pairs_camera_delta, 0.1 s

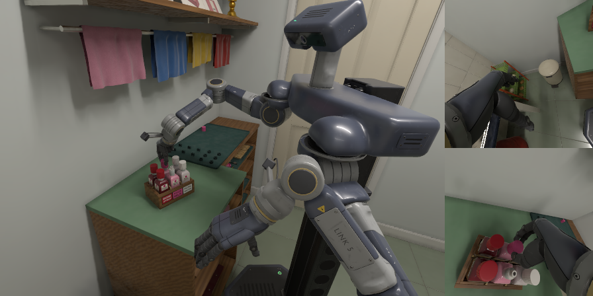R -262 57 996, -4 89 45, -50 -41 76, 23, tips 14 27 124, 23 65 125, 6 66 125, -10 43 56, -22 42 51. L 13 224 477, -4 89 45, 100 2 5, 96, tips 15 12 123, 21 -106 124, 4 -106 125, -13 -107 122, -28 -104 102. Base. Camera 678, 4 -89 -45

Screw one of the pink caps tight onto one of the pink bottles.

R: position x=+1 y=+2 z=+1 rotation rx=-0.6 ry=+23.0 rz=+11.1 grip=-15 thumb thumb_x=+3 thumb_y=+24 thumb_z=-8 index index_x=-2 index_y=-12 index_z=-4 middle middle_x=+0 middle_y=-11 middle_z=-4 ring ring_x=+0 ring_y=+0 ring_z=+0 little little_x=+0 little_y=+0 little_z=+0 | L: position x=+0 y=+0 z=+0 | base forward=+0 left=+0 turn_left=+0.0
